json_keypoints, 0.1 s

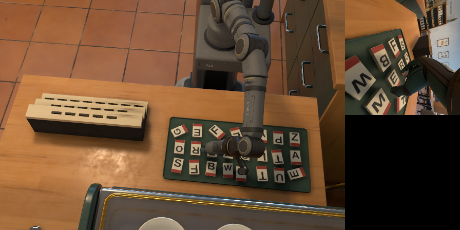R 531 -13 32, -42 -1 -91, 1 -100 0, 29, tips 13 11 104, 12 68 105, 5 37 63. Base. Camera 1171 -79 1334, -51 -6 -86, -10 99 -1
{"arm": {"points": [582.3, -11.5, 140.3, 531.0, 11.9, 31.5, 531.7, -37.2, 31.7], "thumb": [12.5, 10.5, 104.4], "index": [12.4, 67.9, 105.1], "middle": [5.2, 36.5, 62.7]}, "base": [0.0, 0.0, 0.000]}

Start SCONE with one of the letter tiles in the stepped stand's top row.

{"arm": {"points": [584.9, -11.7, 134.0, 533.8, 11.9, 25.1, 534.5, -37.5, 25.3], "thumb": [12.7, 10.7, 104.3], "index": [12.4, 68.1, 105.1], "middle": [5.2, 36.6, 62.9]}, "base": [0.1, 0.1, 0.000]}
